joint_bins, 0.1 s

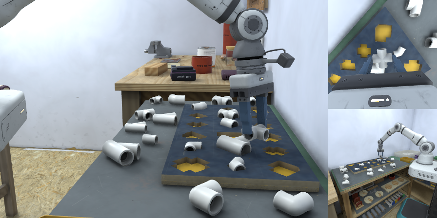R joints 11 54 72 -7 49 48, 732 -149 116, 7 -11 -99, -81 -59 1, 55. Torso joints 550. Base. Camera 404 -880 349, 16 96 -24, 99 -16 -1

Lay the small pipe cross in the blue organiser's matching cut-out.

124 141 105 128 139 136 106 128 128 128 128
